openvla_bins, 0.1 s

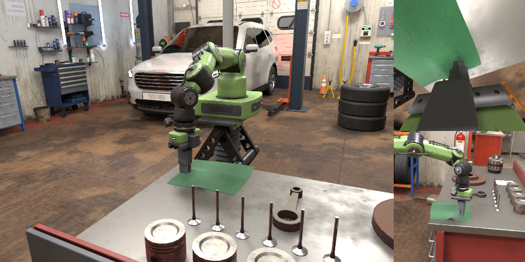R -36 116 928, 0 97 25, -64 20 -74, 4. Camera 410, -3 -96 -29

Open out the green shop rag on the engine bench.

133 130 131 131 147 132 19
